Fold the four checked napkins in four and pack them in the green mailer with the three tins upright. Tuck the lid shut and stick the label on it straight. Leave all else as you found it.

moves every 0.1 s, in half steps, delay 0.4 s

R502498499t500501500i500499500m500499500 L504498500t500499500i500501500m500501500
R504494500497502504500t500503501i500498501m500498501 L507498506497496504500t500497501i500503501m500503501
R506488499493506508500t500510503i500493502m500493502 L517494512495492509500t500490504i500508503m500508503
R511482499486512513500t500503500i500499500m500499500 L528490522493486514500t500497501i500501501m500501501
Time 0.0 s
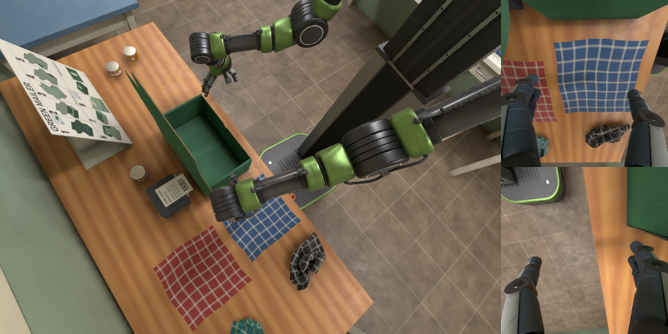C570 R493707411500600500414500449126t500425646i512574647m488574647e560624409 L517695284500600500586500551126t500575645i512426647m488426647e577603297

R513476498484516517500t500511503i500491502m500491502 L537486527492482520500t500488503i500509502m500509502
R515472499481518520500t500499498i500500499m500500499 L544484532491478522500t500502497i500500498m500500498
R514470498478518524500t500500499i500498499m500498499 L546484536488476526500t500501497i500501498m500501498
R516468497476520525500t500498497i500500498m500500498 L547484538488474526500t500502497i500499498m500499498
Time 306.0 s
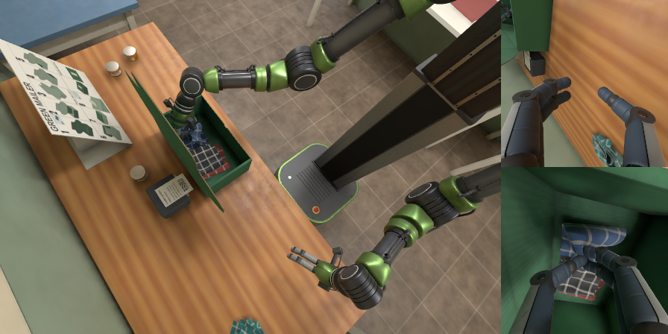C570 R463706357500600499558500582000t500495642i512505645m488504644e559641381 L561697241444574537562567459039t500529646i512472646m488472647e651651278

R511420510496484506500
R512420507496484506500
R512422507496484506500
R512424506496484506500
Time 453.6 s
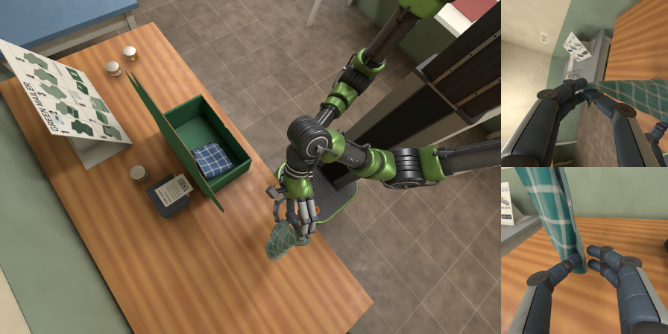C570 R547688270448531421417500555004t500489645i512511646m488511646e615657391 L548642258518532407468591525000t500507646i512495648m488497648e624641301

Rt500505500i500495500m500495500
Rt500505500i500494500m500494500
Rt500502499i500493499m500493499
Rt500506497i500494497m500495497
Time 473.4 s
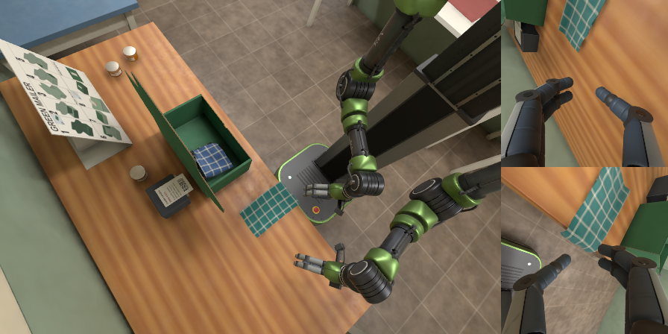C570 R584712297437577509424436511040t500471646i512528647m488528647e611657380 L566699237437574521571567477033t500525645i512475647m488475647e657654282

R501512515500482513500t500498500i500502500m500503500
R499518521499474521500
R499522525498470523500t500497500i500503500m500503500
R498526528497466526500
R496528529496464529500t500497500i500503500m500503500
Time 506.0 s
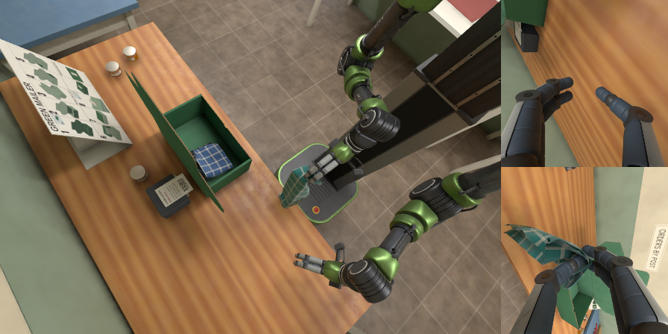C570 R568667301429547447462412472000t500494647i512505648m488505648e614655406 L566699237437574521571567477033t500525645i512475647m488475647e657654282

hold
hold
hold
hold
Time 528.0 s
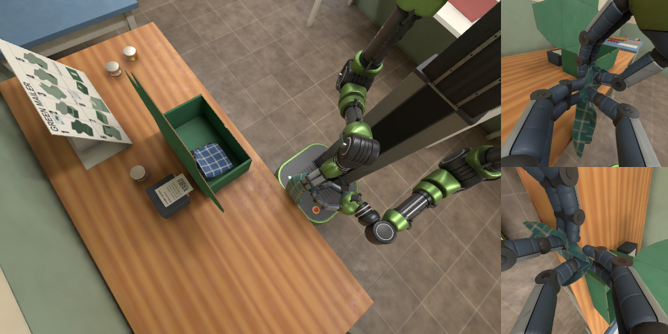C570 R570687300446579471430439462000t500495647i512506648m488506648e612657389 L580690294407519533533500594000t500506643i512493645m488492645e692655309

L506498493500506500500
L506498490500508500500
L506496490500510500500
L507496488500510500500
L509496487500510500500
L509496487500510500500
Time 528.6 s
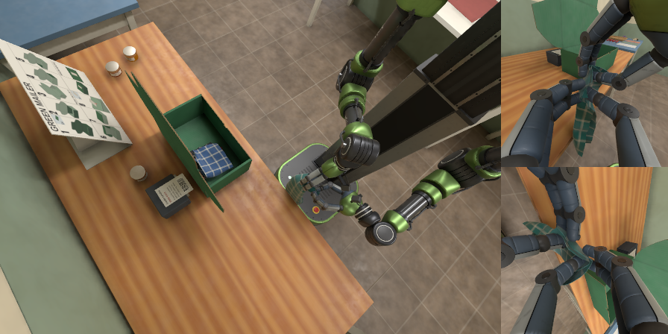C570 R570687300446579471430439462000t500495647i512506648m488506648e612657389 L580690293408519535535500594000t500506643i512493645m488492645e690656308

L509496487500510500500
L508496489500508500500i500503499
L506496490500506500500
L506498493500506500500
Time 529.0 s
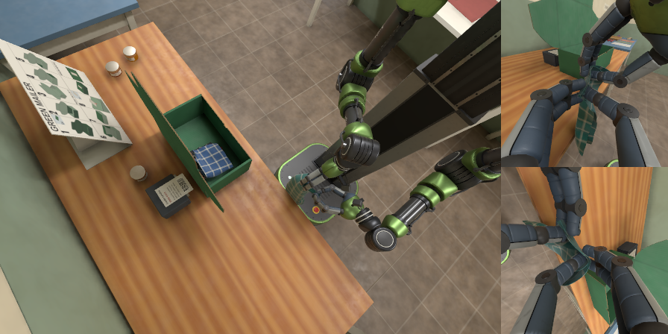C570 R571687300447579471430439462000t500494647i512506648m488506648e612657389 L581689291410519540541500591000t500506643i512493645m488492645e687656306

L505498496t500497499m500503500
hold
hold
Lt500496499i500503499m500502499
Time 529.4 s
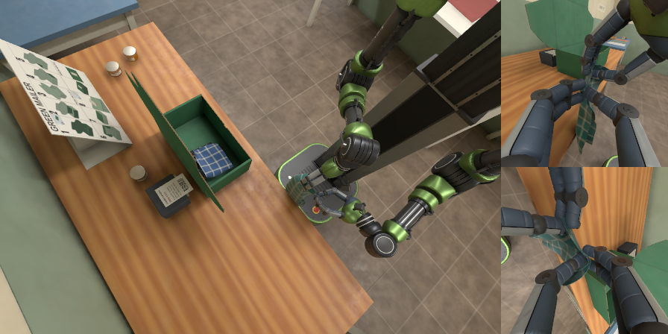C570 R571687300447579471430439462000t500495647i512506648m488506648e612657389 L582689289412519544545499589000t500506643i512494645m488493645e685657305

hold
Lm500502499
Li500504498
Lm500503499
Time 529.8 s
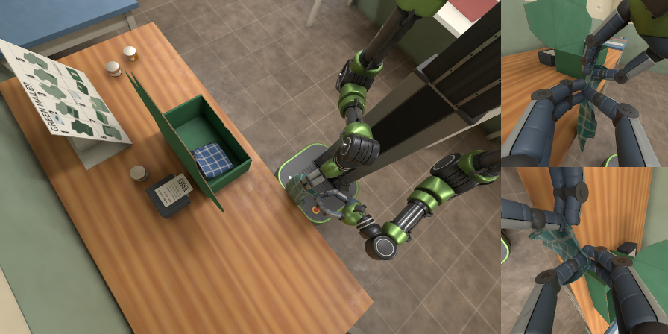C570 R570687300446579471430439462000t500495647i512506648m488506648e612657389 L582689289413519545546499589000t500505643i512493645m488494645e684657304

hold
hold
Li500504499
R504500503t500506497i500494497m500495498
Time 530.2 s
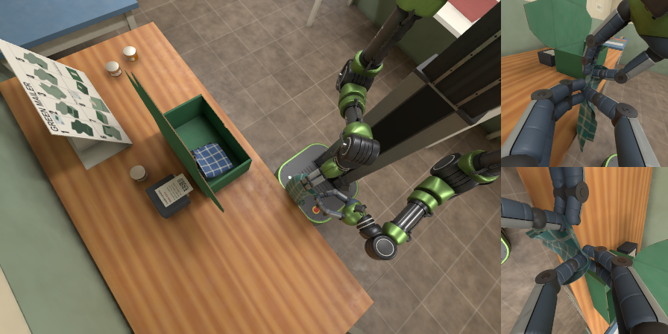C570 R570687300446579471430439462000t500495647i512506648m488506648e612657389 L582689289413519545546499589000t500505643i512493645m488494645e684657304

R507502506t500509496i500491496m500492497 L505498506498496501500t500496498
R514504511t500512494i500489495m500490496 L510496511499492503500
R521506517498502501500 L513494518501488502500i500504498
R525506519 L516494519501486502500
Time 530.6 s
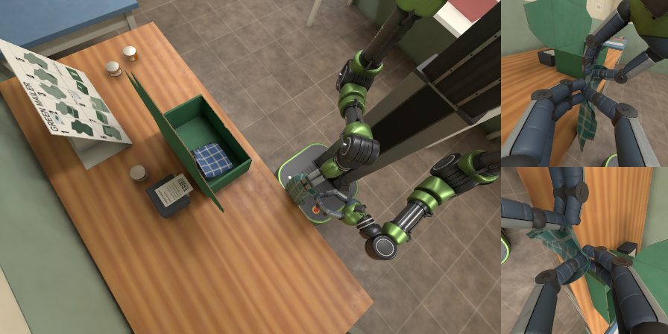C570 R571687300446579471430439462000t500495647i512506648m488506648e612657389 L582689289413519545546499589000t500505643i512493646m488494645e684657304

R527508520500504500500 L515494522501486502500
R525510519t500512494 L514494520501486502500
R520512515500504500500 L512494516501488502500
R516514510 L510496513501490502500
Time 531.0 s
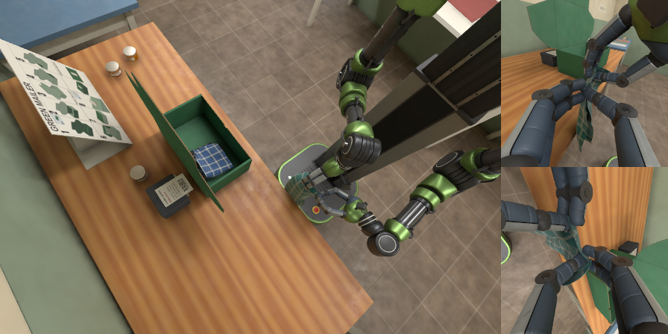C570 R573688302446579471430439463000t500495647i512506648m488506648e613657392 L584688291410518540541500591000t500505643i512494645m488494645e689656308

R511520508501504497500 L506502508
R504526505502502495500 L504510505
R501534502503502492500 L501524502
R497542499505502491500 L500536500
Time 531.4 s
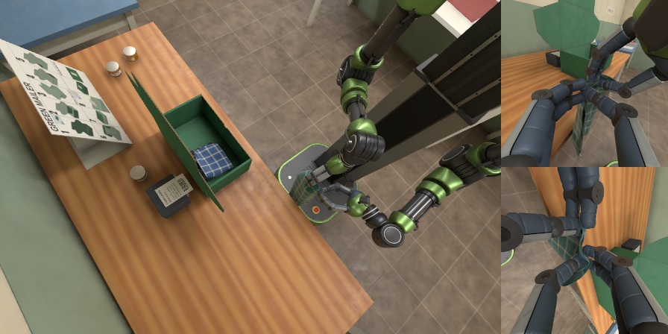C570 R577690304445579472430439464000t500495647i512506648m488506648e613657395 L586688293408518534534500594000t500505643i512494645m488494645e694654312

R497548499506502488500 L499546498
R497554499507502488500 L499554498
R497556499507502486500 L499558498
R497556499507502486500 L499560498
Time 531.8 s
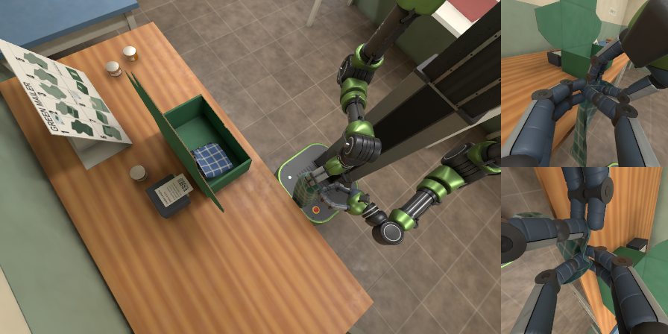C570 R577695305448581474427442464000t500495647i512506648m488506648e613657395 L586691294407517533533500594000t500505643i512494645m488494645e694654312

R496552500507502486500 L499558498
R497548499506502488500 L499554498
R497540499505502491500 L500544500
R500532500503502492500 L500534500
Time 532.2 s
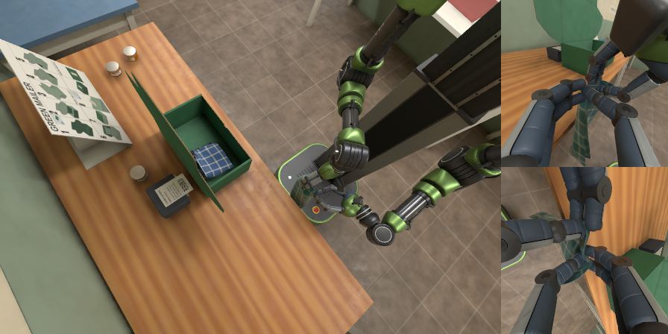C570 R577704304454586478422449463000t500495647i512506648m488506648e613657392 L585700294407517533533500594000t500505643i512494645m488494645e691655310

R500520500 L501520502
L501510502
hold
hold
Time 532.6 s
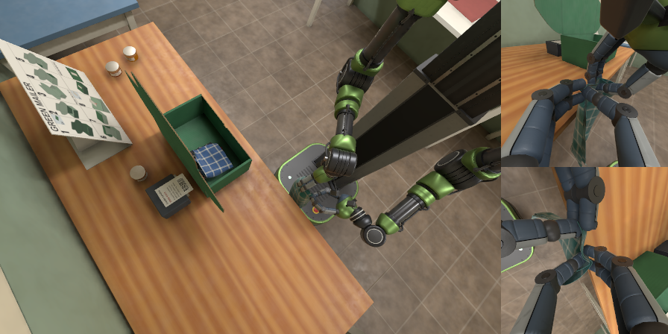C570 R576712304459589481419455463000t500495647i512506648m488506648e612657390 L585708293407517533533500594000t500505643i512494645m488494645e688656307

hold
hold
hold
R497504499502500499500 L496504497
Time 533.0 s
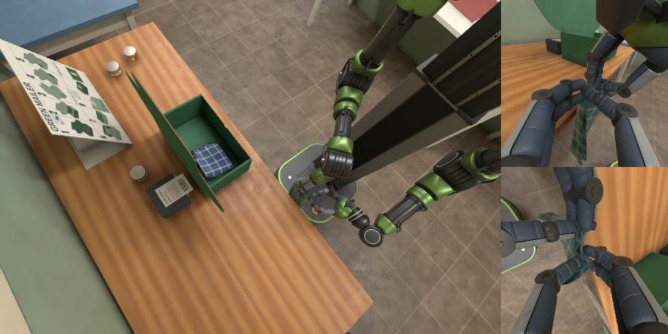C570 R576713304460590481418456463000t500495647i512506648m488506648e612657389 L585710293407517533533500594000t500505643i512494645m488494645e687656306

R491508495 L492508493
R487514491503500496500 L486514489
R483516488502500495500 L482518486
R481518487504500494500 L480520485
R480518485502500495500 L478522482
R481520487502500495500 L478520482
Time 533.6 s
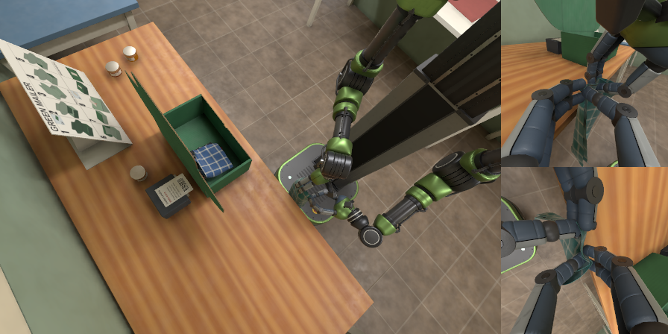C570 R575714303461590482418457462000t500495647i512506648m488506648e612657388 L584711292407517533533500594000t500505643i512494645m488494645e685656305

R480518485502500495500 L476518482
R478514486 L476514482
R478508486 L476510482
R480504485 L478508482
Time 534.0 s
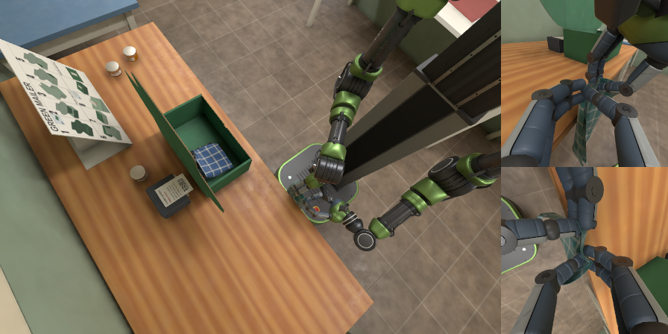C570 R572718301464592483417460462000t500495647i512506648m488506648e610657383 L580715289407517533533500594000t500505643i512494645m488494645e680657300

R480502485 L479504483
R479500483 L476500482
R477500484 L476500482
R477500484 L474500482
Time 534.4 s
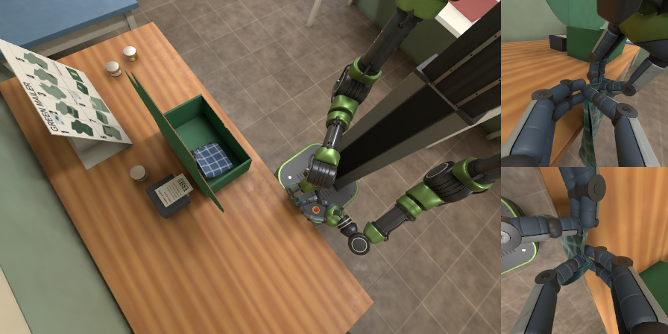C570 R568720298466593484416462461000t500495647i512506648m488506648e608657379 L576717286407517533533500594000t500505643i512494645m488494645e675657296

R474498483 L474500482
R474498483 L474498482
R474498483 L475498481
R476498482 L475498481
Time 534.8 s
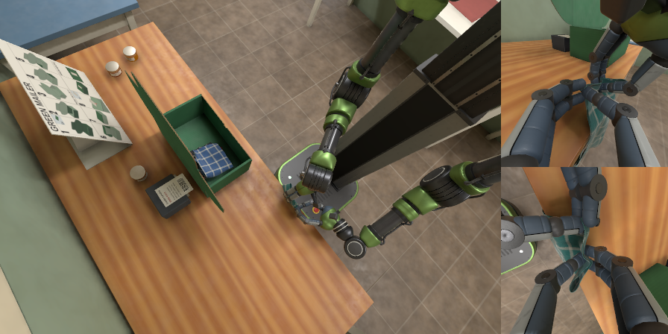C570 R564720295466593484416462461000t500495647i512506648m488506648e606656375 L572717283407517533533500594000t500505643i512494645m488494645e671657293

R479500483 L476500482
R479498483 L477500484
R480500485 L479500483
R481498487 L482498484
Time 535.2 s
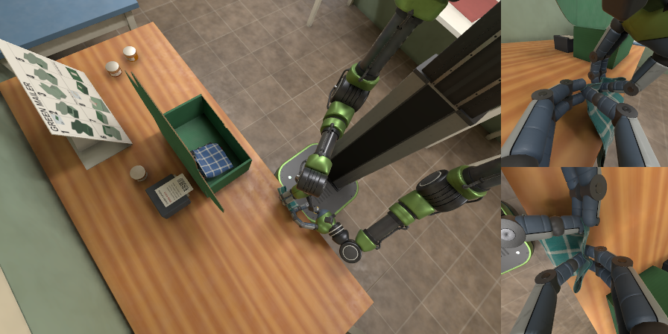C570 R560720292466593484416462461000t500495647i512506648m488506648e603656371 L567717280407517533533500594000t500505643i512494645m488495645e666656289

R483498488 L483498488
R487498491 L487498491
R490498494 L489498492
hold
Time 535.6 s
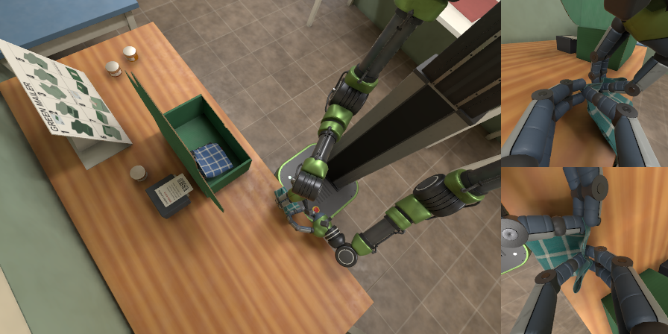C570 R556720289466593484416462461000t500495647i512506648m488506648e601655367 L563718277407517533533500594000t500505643i512494645m488495645e662655285

R497500499
hold
hold
hold
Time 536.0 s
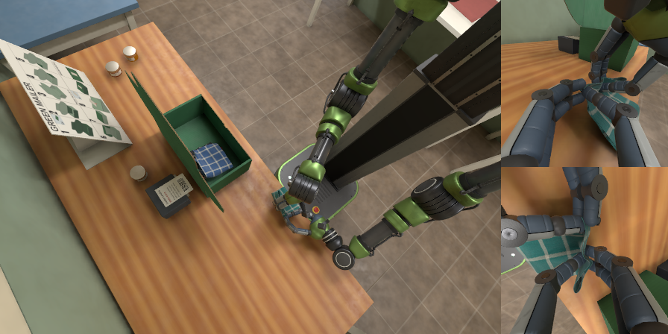C570 R554720288466593484416462461000t500495647i512506648m488506648e600654365 L561718275407517533533500594000t500505643i512494645m488495645e659654283

hold
hold
hold
R502500504
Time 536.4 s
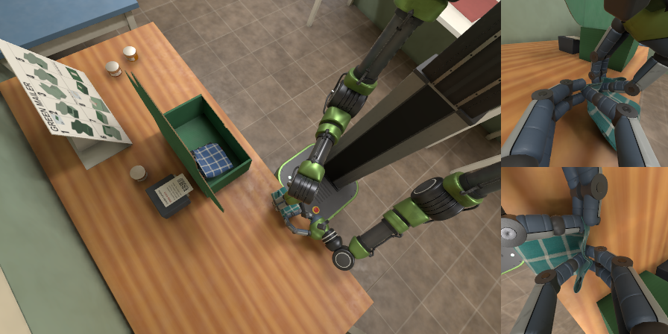C570 R554720287466593484416462461000t500495647i512506648m488506648e600654365 L561718275407517533533500594000t500505643i512494645m488495645e659654283

hold
hold
hold
hold
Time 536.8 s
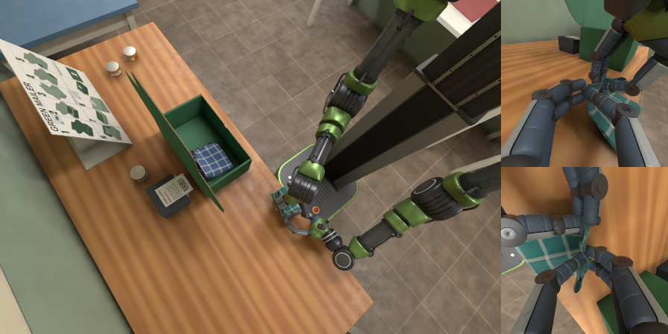C570 R554720287466593484416462461000t500495647i512506648m488506648e600654365 L561718275407517533533500594000t500505643i512494645m488495645e659654283

hold
hold
hold
R497496499 L497496499
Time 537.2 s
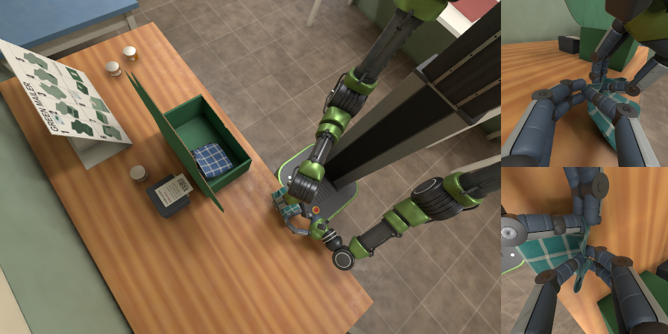C570 R554720288466593484416462461000t500495647i512506648m488506648e600654365 L561718275407517533533500594000t500505643i512494645m488495645e659654283

R492492497 L491492495
R488488493499500503500 L488488493
R485486492 L484484490
R483484488499500503500 L483482488
R481482487497500504500 L482480486
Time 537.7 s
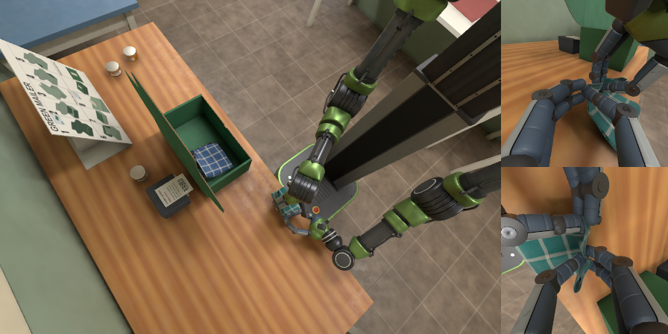C570 R554720287466593484416462461000t500495647i512506648m488506648e599654365 L561717275407517533533500594000t500505643i512494645m488495645e659654283

R481480487498500505500 L482480486
R481480487 L480480485
R481480487498500505500 L480480485
R481482487 L482480486
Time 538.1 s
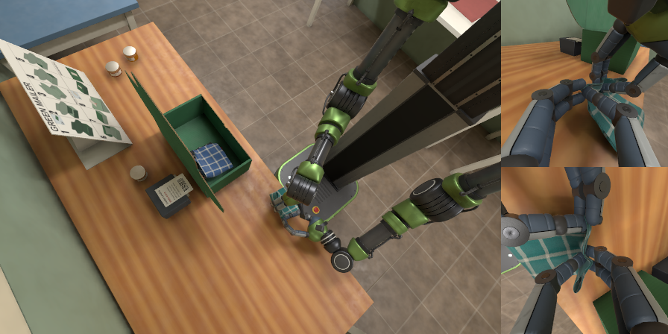C570 R551718286465592484416461461000t500495647i512506648m488506648e598653363 L558715273407517533533500594000t500505643i512494645m488495645e657654282

R483482488497500504500 L483482488
R484484490 L486484489
R488486493499500503500 L487486491
R490490494499500503500 L490488494
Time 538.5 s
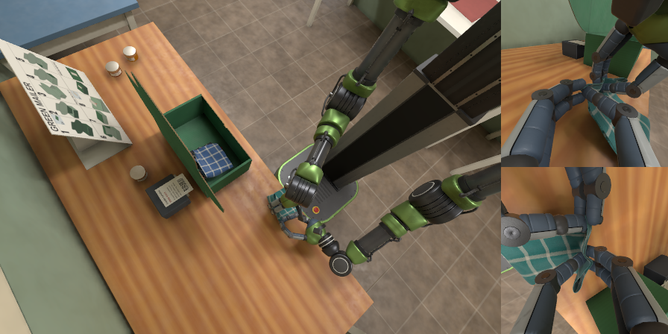C570 R548714283462591483417458462000t500495647i512506648m488506648e597653361 L555712270407517533533500594000t500505643i512494645m488495645e655653280

hold
hold
hold
R501498502
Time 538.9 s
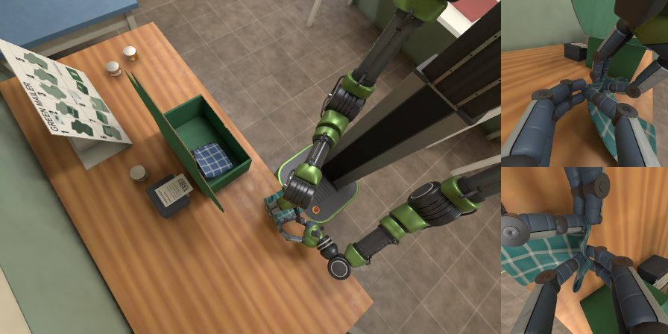C570 R545712281461590482418457462000t500495647i512506648m488506648e596652359 L552710268407517533533500594000t500505643i512494645m488495645e654652279

hold
hold
hold
hold
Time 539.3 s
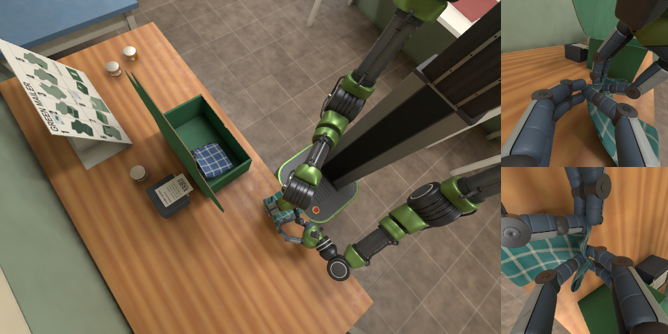C570 R544712281460590482418456462000t500495647i512506648m488506648e596652359 L551709268407517533533500594000t500505643i512494645m488495645e653652279

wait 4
R500496500 L499494498
R496492497 L498492496
R495486494499500503500 L497488493
R494484492 L496486491
R494484492499500503500 L493484490
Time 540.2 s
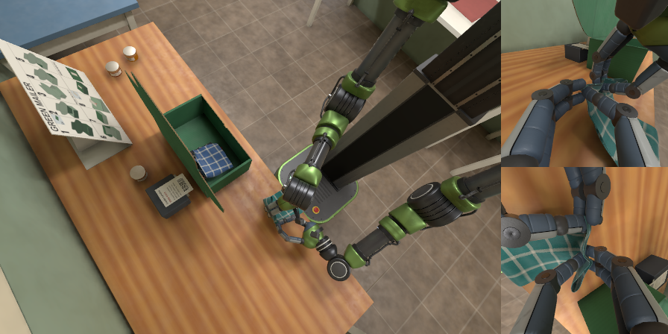C570 R544712281460590482418456462000t500495647i512506648m488506648e596652359 L551709268407517533533500594000t500505643i512494645m488495645e654652279

R493484490499500503500 L492482488
R494484492499500503500 L493482490
R494484492499500503500 L493484490
R495486494499500503500 L494486492
